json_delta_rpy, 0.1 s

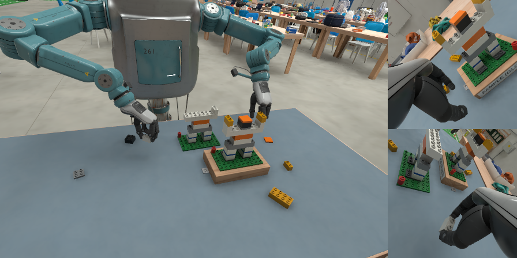R 462 -95 89, 0 0 -100, 58 81 0, 14, tips 15 27 124, 15 67 125, 6 45 63. L 489 306 134, 0 0 -100, -100 1 0, 25, tips 15 -19 124, 15 -75 125, 6 -43 74. Base. Camera 1036 -114 524, -78 25 -57, 27 96 6

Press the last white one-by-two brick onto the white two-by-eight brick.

{"right": {"position": {"x": -2.5, "y": 9.7, "z": 8.0}, "rotation": {"roll": -0.3, "pitch": -0.1, "yaw": -3.7}, "grip": 0.00}, "left": {"position": {"x": 17.1, "y": 13.2, "z": -8.2}, "rotation": {"roll": 0.0, "pitch": 0.1, "yaw": -0.6}}}
